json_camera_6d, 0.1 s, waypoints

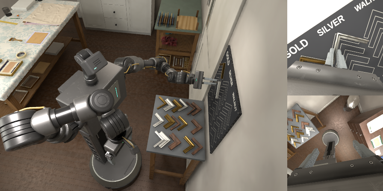R -90 217 749, 1 62 79, -49 69 -53, 110. L 434 -83 1131, 92 15 -36, -12 99 12, 11. Base. Camera 2198, -1 -62 -79
{"right": {"position": [-0.090, 0.217, 0.749], "rotation": [0.869, 0.384, -0.311, -0.494, 0.688, -0.532], "gripper": 0.110}, "left": {"position": [0.434, -0.083, 1.131], "rotation": [-0.378, 0.072, -0.923, -0.116, 0.985, 0.125], "gripper": 0.011}, "base": [0.000, 0.000, 0.000]}

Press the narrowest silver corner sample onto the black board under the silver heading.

{"right": {"position": [-0.090, 0.217, 0.748], "rotation": [0.869, 0.383, -0.312, -0.494, 0.688, -0.532], "gripper": 0.110}, "left": {"position": [0.433, -0.082, 1.132], "rotation": [-0.374, 0.073, -0.925, -0.122, 0.984, 0.127], "gripper": 0.000}, "base": [0.000, 0.000, 0.000]}
